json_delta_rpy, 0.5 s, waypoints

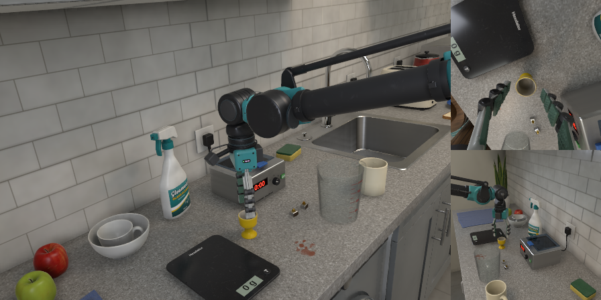R 252 -633 95, 0 0 -100, -56 -83 0, 68. Camera 817 -70 564, -62 -69 -37, -72 69 -8

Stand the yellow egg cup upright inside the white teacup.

{"arm": {"position": {"x": -2.1, "y": 0.4, "z": -19.9}}}
